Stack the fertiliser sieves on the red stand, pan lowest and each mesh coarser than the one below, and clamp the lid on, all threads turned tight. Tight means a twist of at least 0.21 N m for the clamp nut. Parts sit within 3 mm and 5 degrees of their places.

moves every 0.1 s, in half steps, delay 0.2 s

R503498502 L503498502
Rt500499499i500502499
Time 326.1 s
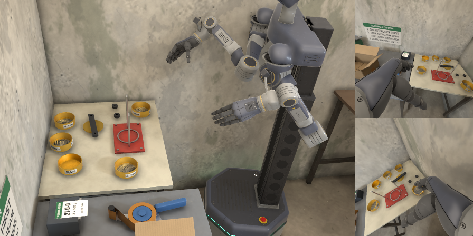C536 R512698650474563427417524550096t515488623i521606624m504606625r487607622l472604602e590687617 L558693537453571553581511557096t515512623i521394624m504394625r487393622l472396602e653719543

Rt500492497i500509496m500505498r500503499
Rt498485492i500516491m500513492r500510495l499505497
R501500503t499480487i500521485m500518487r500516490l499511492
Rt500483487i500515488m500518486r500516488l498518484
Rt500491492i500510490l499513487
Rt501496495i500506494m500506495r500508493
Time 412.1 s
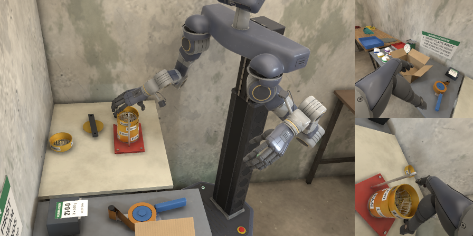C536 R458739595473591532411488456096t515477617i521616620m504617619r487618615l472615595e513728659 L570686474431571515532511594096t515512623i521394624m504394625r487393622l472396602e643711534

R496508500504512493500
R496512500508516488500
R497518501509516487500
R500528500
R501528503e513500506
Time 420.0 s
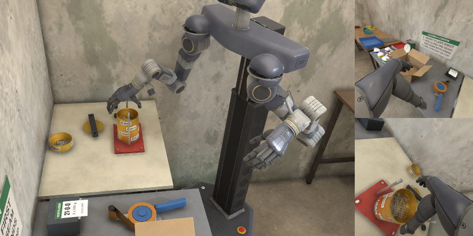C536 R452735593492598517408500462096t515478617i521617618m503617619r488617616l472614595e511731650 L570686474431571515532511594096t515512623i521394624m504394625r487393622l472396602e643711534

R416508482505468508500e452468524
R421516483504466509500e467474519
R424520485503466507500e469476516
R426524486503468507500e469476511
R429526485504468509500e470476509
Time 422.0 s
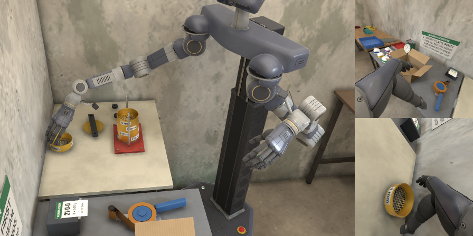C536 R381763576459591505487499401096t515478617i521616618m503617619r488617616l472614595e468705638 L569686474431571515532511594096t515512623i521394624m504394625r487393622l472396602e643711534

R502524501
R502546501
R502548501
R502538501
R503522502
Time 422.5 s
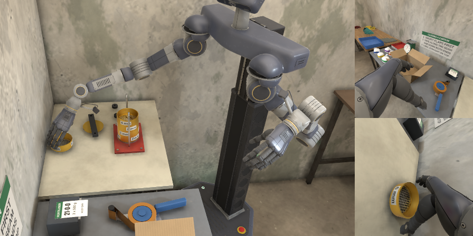C536 R381770576459591505487499401096t515478617i521616618m503617619r488617616l472614595e469706636 L569686474431571515532511594096t515512623i521394624m504394625r487393622l472396602e643711534

hold
hold
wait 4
R501496498
hold
R502498501
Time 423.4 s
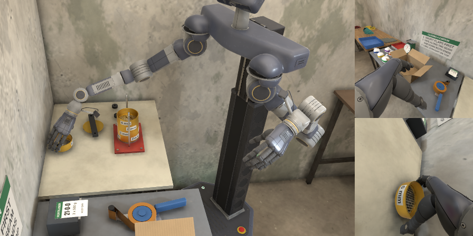C536 R381774577459591505487499401096t515478617i521616618m503617619r488617616l472614595e469707633 L569686474431571515532511594096t515512623i521394624m504394625r487393622l472396602e643711534

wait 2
Rt501508504i500494504m501491505r500490505l500492506
Rt500512506i500490506m501487506r500487506l500489508
Ri500490506m500487504r500487505l500490507
Rt500506503i500489504m500488502r500489502l500490506
Rt501499500i500499500m500499501r500496500l500496502
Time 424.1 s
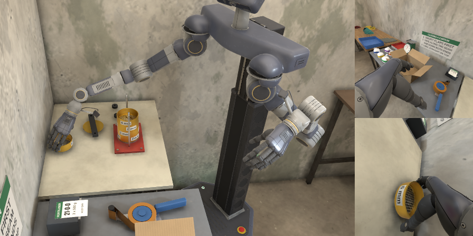C536 R381774576459591505487499401096t515484620i521611621m504610623r488609620l472608600e469707633 L569686474431571515532511594096t515512623i521394624m504394625r487393622l472396602e643711534

Rt501506501i500497501m500499501
Rt501517503i500496501m500498500
Rt501522503i500490503m500494500
Ri500489503m500494501
Rt500523505i499482505m500486500r500493500l499498501
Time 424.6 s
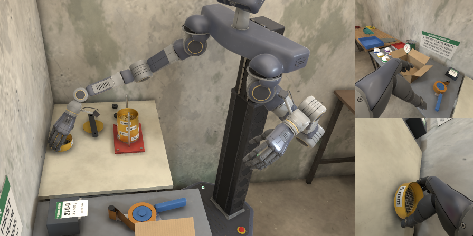C536 R381774576459591505487500401096t515490623i521607623m504602626r488601621l473597606e469707633 L569686474431571515532511594096t515512623i521394624m504394625r487393622l472396602e643711534

Rm500485500
Rm500487500r500494500
R501498503t501529505i500485504m500490500r500498501
R501490503
R501482503e496492514
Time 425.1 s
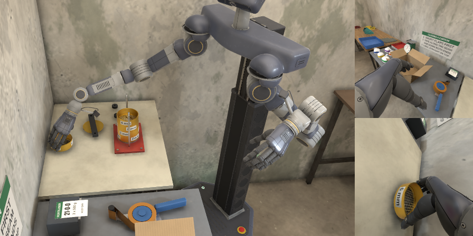C536 R381773576459591505487500401096t514486622i521605624m504600626r487597621l472594607e469707633 L570686474431571515532511594096t515512623i521394624m504394625r487393622l472396602e643711534

R501474503
R502476501i498483504m501489500r501499500
R503486499
R502494501
hold
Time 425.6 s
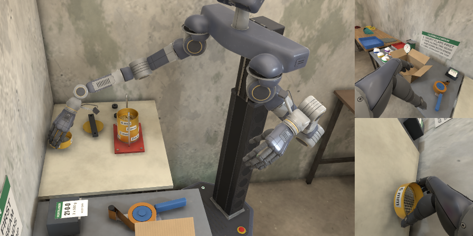C536 R381769576459591505487499401096t515488623i521606624m504601625r487598622l472594608e468705636 L569686474431571515532511594096t515512623i521394624m504394625r487393622l472396602e643711534

hold
R502484501
R502468501
R502454501t499528505i499485504
R502446501
R502446501
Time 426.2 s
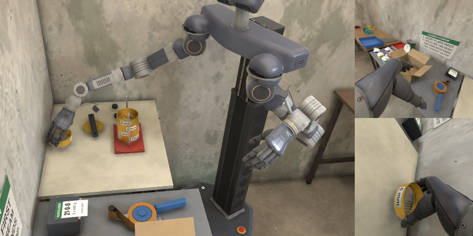C536 R381766576459591505487499401096t515488623i521605624m504601625r488598622l472594608e468705638 L569686474431571515532511594096t515512623i521394624m504394625r487393622l472396602e643711534

R502454501
R502476501t501512501i500492501r500497500l500504498
R502492501t501506500i500495500
R502498501t501481496i501507497m500507500r499501500
hold
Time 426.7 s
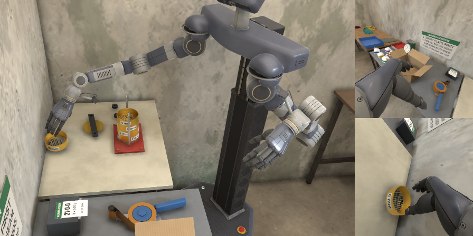C536 R381754576459591505487499401060t514516628i520590628m504590625r488596622l472594607e467702642 L570686474431571515532511594096t515512623i521394624m504394625r487393622l472396602e643711534

Rt500481497i500510498m500505500
Rt500493499i500503500r500501500
R502498501
Ri500499500
hold
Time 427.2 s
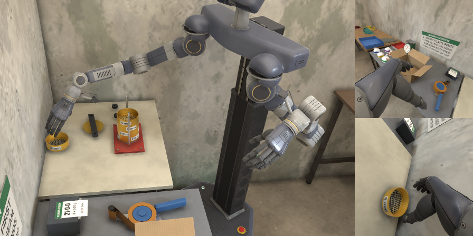C536 R381754577459591505487499401086t515496625i521598626m504596625r487597622l473595607e467702642 L569686474431571515532511594096t515512623i521394624m504394625r487393622l472396602e643711534

B499498505
B496493517
B492487534
B489482549
B487478559
B486475564
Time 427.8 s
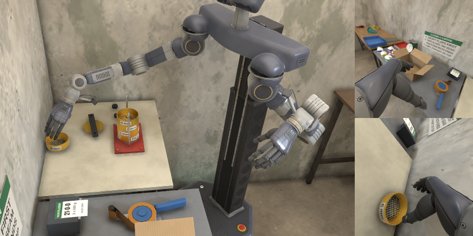C536 R382754569459591503492500400085t515497625i521597626m504596625r487597622l473595607e464702639 L576686476431571512527511596096t515512623i521394624m504394625r487393622l472396602e646711541

B486474565
B487476562
B489480553
B491485541
B494491526
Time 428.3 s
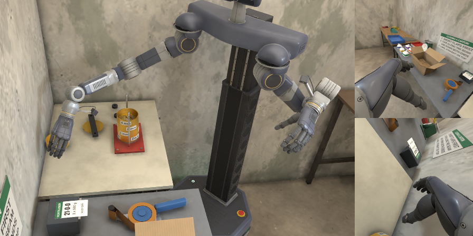C536 R391754539459591493516499401085t515497625i521597626m504596625r487597622l473595607e455702627 L602685496430571494503511599096t515512623i521394624m504394625r487393622l472396602e655711575

hold
hold
hold
hold
hold
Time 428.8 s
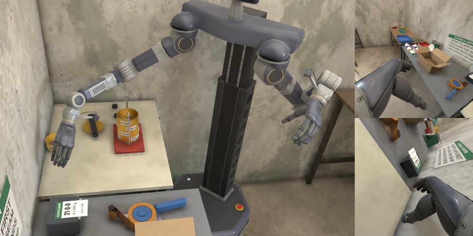C536 R396754529460591489524500403085t515497625i521597626m504596625r487597622l473596607e452702621 L610685504431571488495511599096t515512623i521394624m504394625r487393622l472396602e656711587

hold
hold
hold
hold
hold
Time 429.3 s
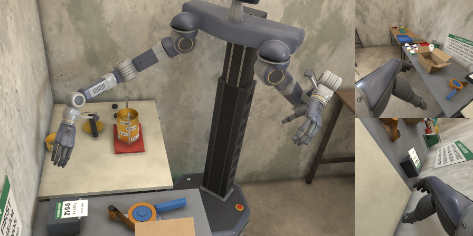C536 R396754529460591489524499403085t515497625i521597626m504596625r487597622l473596607e452702622 L610685504431571488495511599096t515512623i521394624m504394625r487393622l472396602e656711587

R495474518500502500500t500494499i500506500m500507500r500507500l499506497
R485450538499504497500t500487496i500514496m500515497r500515497l499514492
R476436556499504497500t499482492i500518492m500518494r500518493l500514492
R473432568499506497500t500486493m500513494r500512495
R469436578499508494500i500507496r500506496l500505496
